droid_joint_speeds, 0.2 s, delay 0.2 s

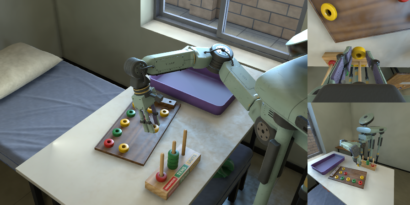R joints 7 105 -84 94 -57 103 -112, 544 314 121, -30 -13 -94, 40 -92 0, 39. Torso joints 578. Base. Camera -376 884 1065, 67 -42 -61, -51 -86 2

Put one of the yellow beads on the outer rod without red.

[0.20, 0.23, 0.37, 0.34, 0.40, 0.05, 0.33, 0.75, 0.001, 0.000, 0.000, 0.00]
